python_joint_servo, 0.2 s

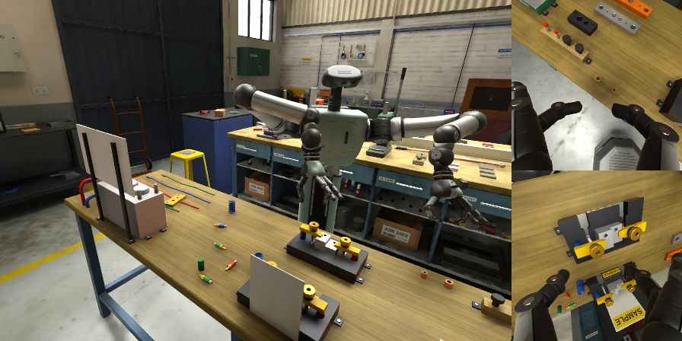R joints 126 34 -112 123 -67 3 128, 520 -115 208, 35 9 -93, 59 75 29, 85, tips 0 -51 145, 23 102 129, 0 51 147, -23 102 129. L joints 123 65 -119 120 -64 -16 -126, 587 334 189, 57 2 -82, 4 -100 0, 39, tips 0 30 129, 23 -101 131, 0 -28 131, -23 -103 129. Torso joints 718. Base. Camera 1435 -231 655, -93 -11 -35, -12 99 2
right.servo_j([2.192, 0.594, -1.961, 2.143, -1.167, 0.054, 2.233])
right.gripper.move(0.085)
right.move_thumb(0.000, -0.051, 0.145)
right.move_index(0.023, 0.102, 0.129)
right.move_middle(0.000, 0.051, 0.147)
right.move_ring(-0.023, 0.102, 0.129)
left.servo_j([2.144, 1.131, -2.073, 2.094, -1.125, -0.283, -2.202])
left.gripper.move(0.039)
left.move_thumb(0.000, 0.030, 0.129)
left.move_index(0.023, -0.101, 0.131)
left.move_middle(0.000, -0.028, 0.131)
left.move_ring(-0.023, -0.103, 0.129)
torso.move(0.718)
base.move(0.000, 0.000, 0.000)

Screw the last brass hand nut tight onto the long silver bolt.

right.servo_j([2.243, 0.656, -1.928, 2.267, -1.174, -0.027, 2.303])
right.gripper.move(0.107)
right.move_thumb(0.000, -0.064, 0.145)
right.move_index(0.023, 0.102, 0.130)
right.move_middle(0.000, 0.062, 0.147)
left.servo_j([2.143, 1.130, -2.073, 2.093, -1.125, -0.283, -2.201])
left.gripper.move(0.040)
left.move_index(0.023, -0.103, 0.128)
left.move_middle(0.000, -0.027, 0.131)
